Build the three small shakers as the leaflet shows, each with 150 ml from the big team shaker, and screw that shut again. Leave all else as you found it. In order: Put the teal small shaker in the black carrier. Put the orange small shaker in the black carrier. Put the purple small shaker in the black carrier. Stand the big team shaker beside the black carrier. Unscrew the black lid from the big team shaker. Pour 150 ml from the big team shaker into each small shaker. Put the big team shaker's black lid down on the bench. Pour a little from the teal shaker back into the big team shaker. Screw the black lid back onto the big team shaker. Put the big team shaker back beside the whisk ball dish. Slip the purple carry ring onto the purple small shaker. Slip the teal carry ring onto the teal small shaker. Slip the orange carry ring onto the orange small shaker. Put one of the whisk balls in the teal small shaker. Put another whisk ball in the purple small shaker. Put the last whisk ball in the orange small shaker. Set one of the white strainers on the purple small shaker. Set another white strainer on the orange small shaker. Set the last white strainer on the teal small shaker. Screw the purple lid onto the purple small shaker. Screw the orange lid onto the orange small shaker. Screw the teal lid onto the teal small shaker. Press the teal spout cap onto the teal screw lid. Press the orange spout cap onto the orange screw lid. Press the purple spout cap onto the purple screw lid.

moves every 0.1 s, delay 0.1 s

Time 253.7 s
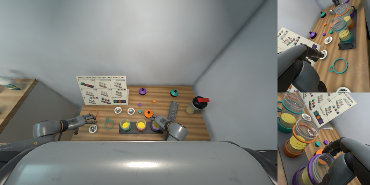C558 R533676290501600502442499581077t516503623i528596624m506598624r486543556e601596207 L410665286500600500423500436096t517520618i530388621m506385620r481386617e372542229 E500558

Rt500488499
Rm500503500r500499505
Rm500498500r500499505
Ri500499500r500499505
Rt501500500r500499504
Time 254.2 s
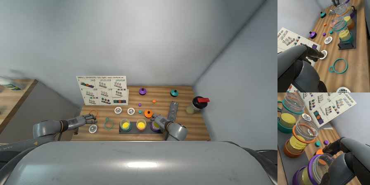C558 R533676290501600502442499581096t516490623i529604624m506604624r487541564e601596207 L410665286500600500423500436096t517520618i530388621m506385620r481386617e372542229 E500558

hold
hold
R500495500
R500489500
R501481500
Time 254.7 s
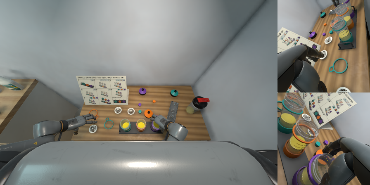C558 R533675290501600502442499581096t517490623i529603624m506603624r487540566e601596207 L410665286500600500423500436096t517520618i530388621m506385620r481386617e372542229 E500558

R501476500
R500482500
hold
R500499500
hold
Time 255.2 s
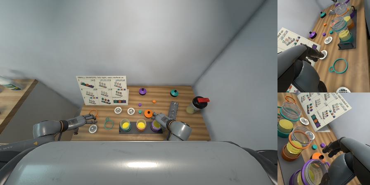C558 R533666290501600502442499581096t517490623i529603624m506603624r487540566e604593207 L409665286500600500423500436096t517520618i530388621m506385620r481386617e372542229 E500558

hold
Li500497498
Lt500498501i500501500m500502501r501515503
Lt500496503i500504502m500505503r504549496
Lt500494504i500504502m500506504r506569469
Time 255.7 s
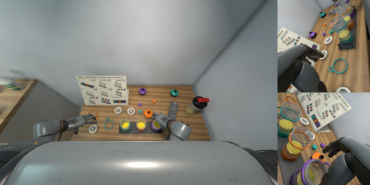C558 R533666290501600502442499581096t517490623i529603624m506603624r487540566e604593207 L409665286500600500423500436096t517519618i529391622m506386621r482396619e372542229 E500558

Lt500494503m500506503r504553451
Lr501524460
hold
Lr500501493
R501500500 Lr500500495
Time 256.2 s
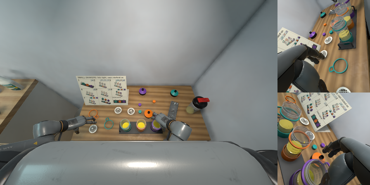C558 R533666290501600502442499581096t517490623i529603624m506603624r487540566e604593207 L409665286500600500423500436096t517513622i529394623m506393624r487460572e372542229 E500558

R511497499500499500500 L506507504500498500500
R524493498500497500500 L514516509500495500500
R537492497500495500500 L522524513500493500500
R547492496499494500500 L527530515500492500500
R551493496499494501500 L529532516500492500500
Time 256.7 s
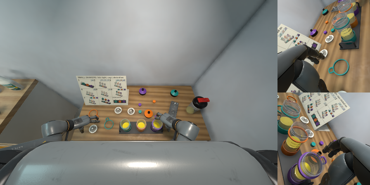C558 R543664290501600503438499579096t517490623i529603624m506603624r487540566e613583208 L415672289500600500427500431096t517513622i529394623m506393624r487460567e372553226 E500558

R550495497499494501500 L528533515500492501500
R550499497499493500500 L526534515501491501500
R550502496499493500500 L524535515501492500500
R550505496499494500500 L519530511500494500500
R549508496499494500500 L513523507500496500500
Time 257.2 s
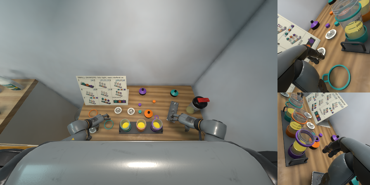C558 R570662287500600501429499570096t517490623i529603624m506603624r487540566e625553219 L430691298500600500439500421096t517513622i529393623m506393624r487460567e382584221 E500558

R541509497499495500500 L507513504
R530507498500496500500 L503505501501499500500
R516504499
R505501499
hold
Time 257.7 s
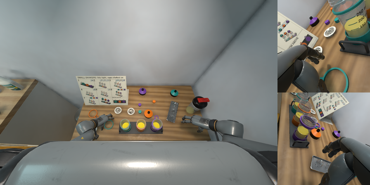C558 R589666286499600500424499564096t517490623i529603624m506603624r487540566e627544228 L434697299500600500442500419096t517513622i529393623m506393624r487460567e388592220 E500558

hold
R500501500
hold
R500500500 L500504500
L501514499
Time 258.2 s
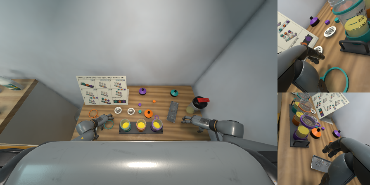C558 R590666286499600500424499564096t517490623i529603624m506603624r487540566e627544228 L434697300500600501442501419096t517513622i529393623m506393624r487460567e388592220 E500558

L502521499501500499500
L502520500
L501514501
L500507500
hold
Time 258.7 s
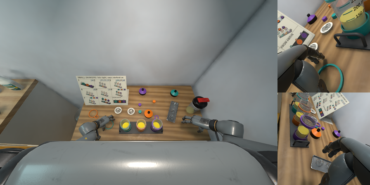C558 R590666286499600500424499564096t517490623i529603624m506603624r487540566e627544228 L434706300501600501442502419096t517513622i529393623m506393624r487460567e392597221 E500558

hold
hold
hold
L500502500
L500504500
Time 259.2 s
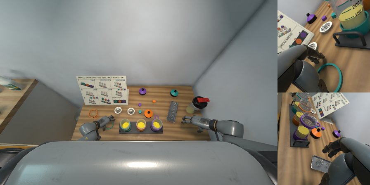C558 R589666286499600500424499564096t517490623i529603624m506603624r487540566e627544228 L434706300501600502442502419096t517513622i529393623m506393624r487460567e392597221 E500558

L500504501
L500504501
L500504500
L500500499m500499500
hold
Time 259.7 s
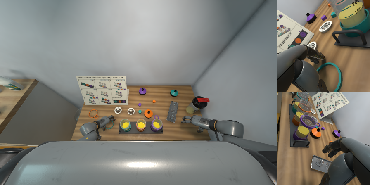C558 R589666286499600500424499564096t517490623i529603624m506603624r487540566e627544228 L434708300501600502442503419096t517513622i529393623m506394624r487460567e393598222 E500558

hold
hold
hold
hold
Lt500496501i500504501m500505500
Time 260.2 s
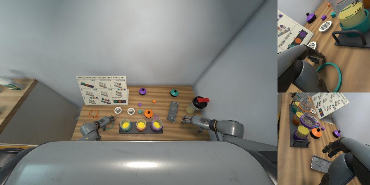C558 R589666286499600500424499565096t517490623i529603624m506603624r487540566e627544228 L434708300501600502442502419096t517513622i529393623m506393624r487460567e393598222 E500558

Lt500491501i499509501m500510500
Lt500490501i499514501m500513500
Lt499488500i499513500m500513500
L499500499t499491500i499507500
Lt500493501m500503501
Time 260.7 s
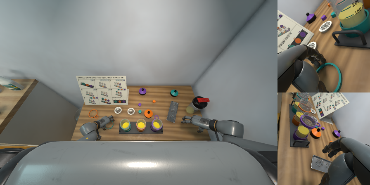C558 R589666286499600500424499564096t517490623i529603624m506603624r487540566e627544228 L434707300501600502442502419078t517501623i528408625m506405624r487460567e393598222 E500558

Lt501490501i500504501m500504501r500500497
Lt501487501i500506501m500505500
Lr500500497
Lt501487500i499507500m500506499r500500497
Lm500506500r500500497
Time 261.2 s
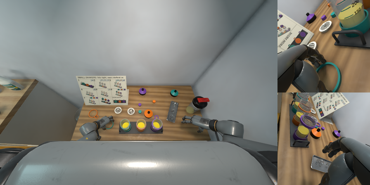C558 R589666286499600500424499564096t517490623i529603624m506603624r487540566e627544228 L434707300501600502442502419073t517498624i528409625m506408624r487460564e393598222 E500558

Lr500500497
hold
L501497500r500499497
L504485500500501500500
L508472499500502500500
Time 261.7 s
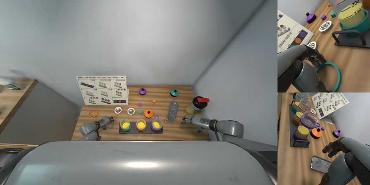C558 R589666286499600500424499565096t517490623i529603624m506603624r487540566e627544228 L434707299501600501442502419072t517498623i528409625m506408625r487460560e393598221 E500558

L515464497500504500500r500499498
L521460497500506500500
L524459496499507500500
L525458496499507500500
L526459497500507500500
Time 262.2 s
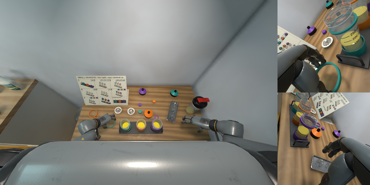C558 R589666286499600500424499564096t517490623i529603624m506603624r487540566e627544228 L443688298501600501435501424072t517498623i528409625m506408625r487458557e386589220 E500558

L526460497500507500500
L528462495499508500500
L532467495499509500500
L539476494500511500500
L541486494500512500500
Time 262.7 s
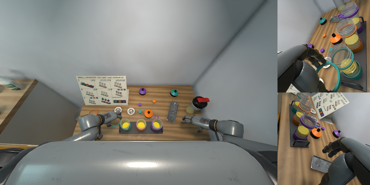C558 R590666286499600500424499564096t517490623i529603624m506603624r487540566e627544228 L459666295500600501425501434072t517498623i528409625m506408625r487458556e380582224 E500558

L535495495499510500500
L524501497499507500500
L511502498
hold
hold
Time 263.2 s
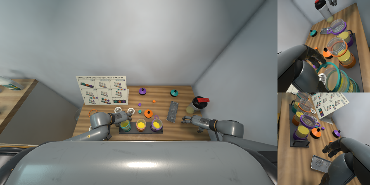C558 R589666286499600500424499565096t517490623i529603624m506603624r487540566e627544228 L474663293499600500415500447072t517498623i528409625m506408625r487458556e384589231 E500558

hold
L501503499
L502507497501500500500
L501508497
L500507499
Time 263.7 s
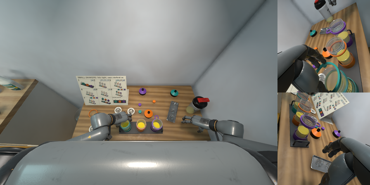C558 R589666286499600500424499564096t517490623i529603624m506603624r487540566e627544228 L474665292500600501415500447072t517498623i528409625m506408625r487458556e384590230 E500558

L500505500
hold
L500500500
hold
hold
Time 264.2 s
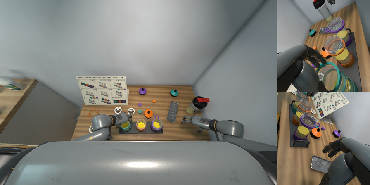C558 R590666286499600500424499564096t517490623i529603624m506603624r487540566e627544228 L475667292500600501415500447072t517498623i528409625m506408625r487458556e385591230 E500558

L500502500
L500505500
L500506500
L500505500
L500505500
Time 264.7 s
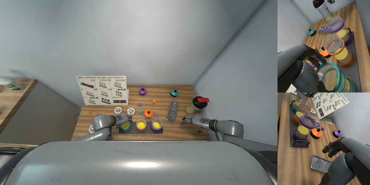C558 R589666286499600500424499564096t517490623i529603624m506603624r487540566e627544228 L475669292500600501415500447072t517498623i528409625m506408625r487458556e386592229 E500558

L500506500
L500506500
L500505500
L500505500
L500506500
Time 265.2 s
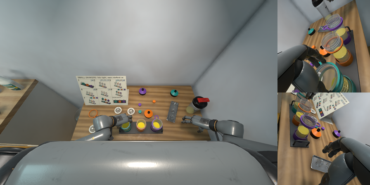C558 R589666286499600500424499564096t517490623i529603624m506603624r487540566e627544228 L475672292500600501416500446072t517498623i528409625m506408625r487458556e387593229 E500558

L500506500
L500505500t502488501r500499500
L500504500
L500504500
L500504500
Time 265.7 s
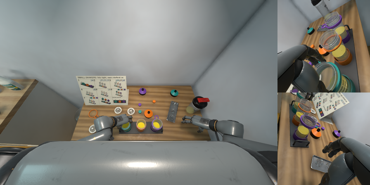C558 R589666286499600500424499564096t517490623i529603624m506603624r487540566e627544228 L475675292500600501415500447072t518498624i528409625m506408625r486458556e388594229 E500558

L499503500
hold
L500500500
hold
hold
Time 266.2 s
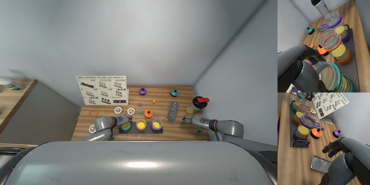C558 R589666286499600500424499564096t517490623i529603624m506603624r487540566e627544228 L475675292500600502415501447073t518498624i528410625m506408625r486457556e388595229 E500558

hold
hold
Lt500487500
L499500500t500492501i500504501m500503500
Lt500499500i500501500m500501500
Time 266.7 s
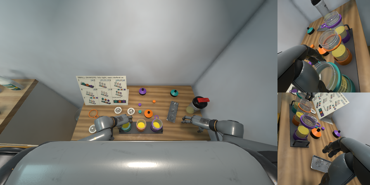C558 R589666286499600500424499565096t517490623i529603624m506603624r487540566e627544228 L475675292500600501416501447073t518498624i528410625m506408625r486457556e388595229 E500558

Lt500501500i500499500m500499500
Lt500501500i500499500m500498500
Lt500502500i500498500m500498500
Lt500502500i500497500m500497500
Lt500507500i501492500m500493500r500501503
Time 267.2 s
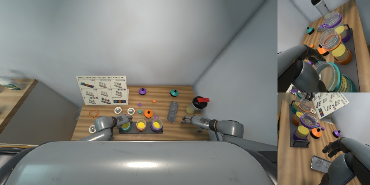C558 R589666286499600500424499564096t517490623i529603624m506603624r487540566e627544228 L475675292500600501415500447077t517500624i528407625m506406625r486457556e388595229 E500558

Lt500508499i501491500m500491500r500502506
Lr500502507
Lt500503499i500497500r500501506
Lr500500504
hold
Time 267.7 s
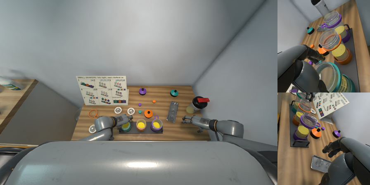C558 R589666286499600500424499564096t517490623i529603624m506603624r487540566e627544228 L475675292500600501416500447095t517509623i529397625m506397625r487460564e388595229 E500558

Lr500500502
hold
hold
hold
hold
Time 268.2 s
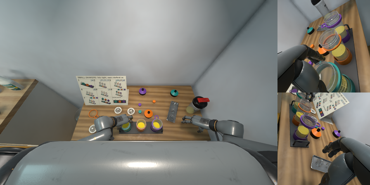C558 R589666286499600500424499564096t517490623i529603624m506603624r487540566e627544228 L475675292500600501416500447095t517509623i529398625m506397625r487460567e388595229 E500558

hold
hold
hold
L500498500
L500492500
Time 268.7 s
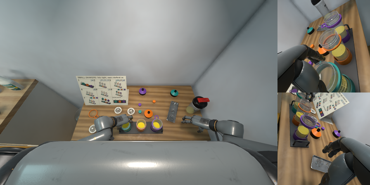C558 R589666286499600500424499564096t517490623i529603624m506603624r487540566e627544228 L475675292500600501415500447095t517509623i529398625m506397625r487460567e388594229 E500558

L500485500
L500478500
L500478500
L500487499
hold
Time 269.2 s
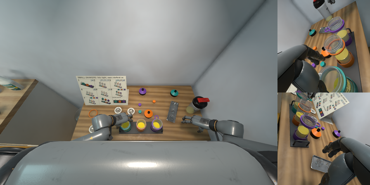C558 R589666286499600500424499564096t517490623i529603624m506603624r487540566e627544228 L475667292500600501415500447095t517509623i529398625m506397625r487460567e385591230 E500558

hold
hold
Le505505491
Le512511480
L500500500e517514475
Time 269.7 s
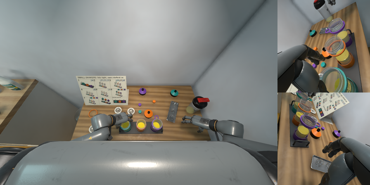C558 R590666286499600500424499564096t517490623i529603624m506603624r487540566e627544228 L475666292500600501415500447095t517509623i529398625m506397625r487460567e386592228 E500558

Le519514474
Le517511479
hold
hold
hold
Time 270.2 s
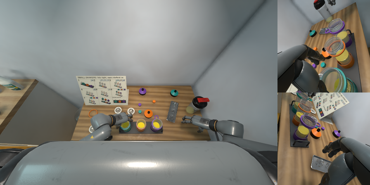C558 R589666286499600500424499564096t517490623i529603624m506603624r487540566e627544228 L475666292500600501416500447095t517509623i529398625m506397625r487460567e393597218 E500558

hold
hold
L487499505500501500500t500503499i500496498m500496500
L472498512500503500500
L459501516500505500500
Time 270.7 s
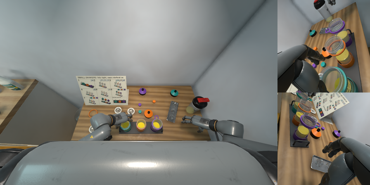C558 R589666286499600500424499565096t517490623i529603624m506603624r487540566e627544228 L472666293500600501415500447096t517510622i529398625m506396625r487460567e392596219 E500558

L452505519500505500500
L451510520500505500500t500501500
L452514519499505500500
L453516519499505500500e485472529
L453518519500505500500e491479527
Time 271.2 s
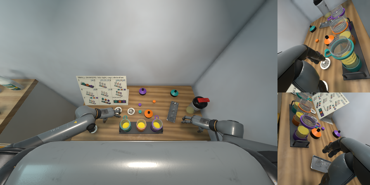C558 R590666286499600500424499564096t517490623i529603624m506603624r487540566e627544228 L448670303500600501410500455096t517513622i529398625m506393625r487460567e378578233 E500558

L453518518500505500500e496489523
L453518518499505500500
L454519518499505500500
L455520518499505500500
L456521517500505500500
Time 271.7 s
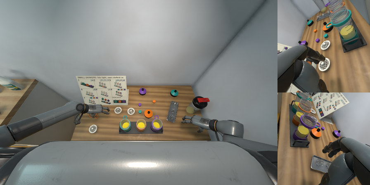C558 R590666286499600500424499565096t517490623i529603624m506603624r487540566e627544228 L422680313499600501407500464096t517513622i529398625m506393625r487460567e376574243 E500558

L456522518500505500500
L455523518500505500500
L457522517500504500500
L466521513499503501500
L478518508499502501500
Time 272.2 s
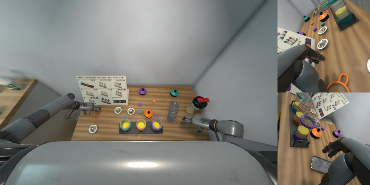C558 R589666286499600500424499564096t517490623i529603624m506603624r487540566e627544228 L398692323501600501404501473096t517513622i529398625m506393625r487460567e383587253 E500558

L489511503500501501500
hold
hold
hold
hold
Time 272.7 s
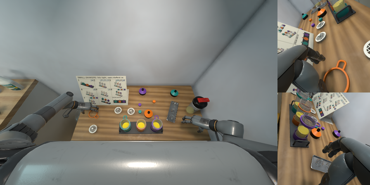C558 R589666286499600500424499565096t517490623i529603624m506603624r487540566e627544228 L392697325500600501403501475096t517513622i529398625m506393625r487460567e388591259 E500558

hold
L499511499
L499521497500500499500
L501519498
L500511500
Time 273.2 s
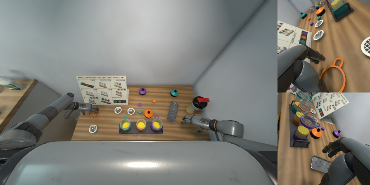C558 R590666286499600500424499565096t517490623i529603624m506603624r487540566e627544228 L392702325501600500403501475096t517513622i529398625m506393625r487460567e392594262 E500558

L500507500
L500506500
L500506500
L500506500
hold
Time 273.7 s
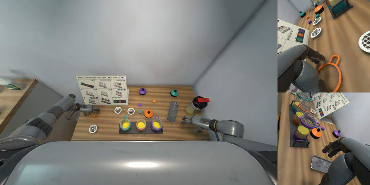C558 R590666286499600500424499564096t517490623i529603624m506603624r487540566e627544228 L392706324501600500403501475096t517513622i529398625m506393625r487460567e396597266 E500558

hold
hold
hold
hold
Lt500497501i500501500m500503500
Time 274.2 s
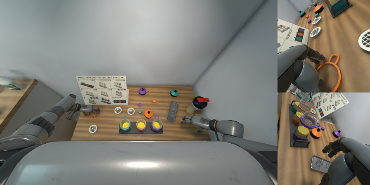C558 R589666286499600500424499565096t517490623i529603624m506603624r487540566e627544228 L392707325501600501403501475096t517513622i529398625m506393625r487460567e397598267 E500558

Lt500492502i499506500m500509500
Lt500489502i499509500m500512500
Lt500490501i499507499m500512500
Lt500488500i499507499m500512500
Lt500491499i500502499m500505500
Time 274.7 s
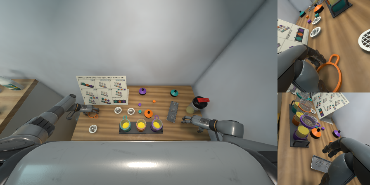C558 R589666286499600500424499565096t517490623i529603624m506603624r487540566e627544228 L392707324501600501403501475079t517502624i528408625m506405625r487460567e397598267 E500558

Lt500501500i500499500m500501500
Lt500497501i500501500m500502500r500500499
Lt500492502i500505501m500505500r500500497
Lt500487501i500506501m500506500
Lr500500497
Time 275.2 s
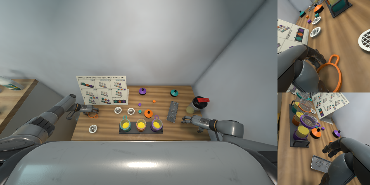C558 R589666286499600500424499564096t517490623i529603624m506603624r487540566e627544228 L392707324501600501403501475074t517499624i528410625m506409625r487460566e397598267 E500558

Lr500500497
Lt501490500i500505500m500506499r500500497
Lr500500497
Lr500500497
L500498501
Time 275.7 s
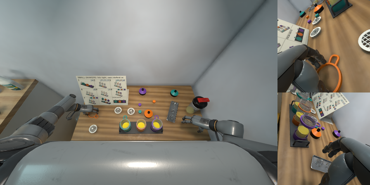C558 R589666286499600500424499564096t517490623i529603624m506603624r487540566e627544228 L392707324501600501403501475072t517499624i527410625m506409624r487460561e397598267 E500558

L504488504500498500500r500499497
L510476509500496500500e476485480
L519470517500493500500
L528470523500489500500r500499499
L533470526500487500500
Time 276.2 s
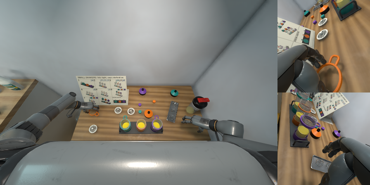C558 R590666286499600500424499564096t517490623i529603624m506603624r487540566e627544228 L397698329501600500405501469072t517499624i527410625m506409624r487459557e390592261 E500558

L534470526501486499500
L534470525501485499500
L534469523500485500500e489480503
L533468522500485500500
L534468521500484500500
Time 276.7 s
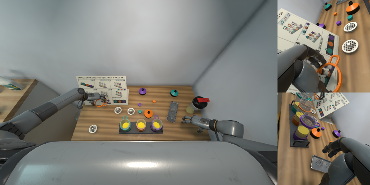C558 R589666286499600500424499564096t517490623i529603624m506603624r487540566e627544228 L415682342500600501417501445072t517499624i527410625m506409624r486458557e383583259 E500558

L536468519500484500500
L537468517500483499500
L537470515501482499500e507516494
L536474512501482500500e512525493
L534480509500482500500e517529495
